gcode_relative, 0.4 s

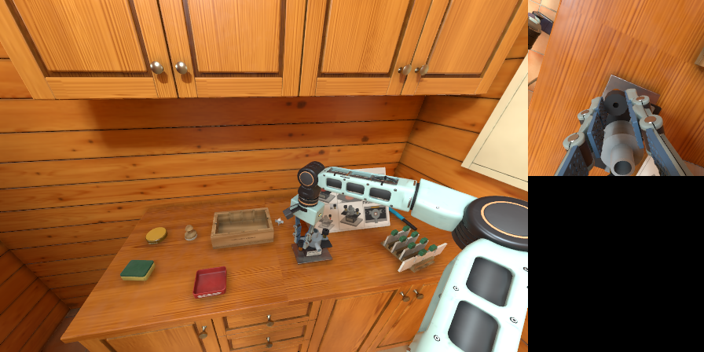R 483 24 134, 1 0 -100, 64 77 1, 26. Base. Camera 11 140 662, 88 5 -48, 6 -100 0

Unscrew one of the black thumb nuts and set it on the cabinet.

G91 G1 X-37.8 Y2.7 Z-25.3 A-0.1 B0.4 C-42.9 S0.0
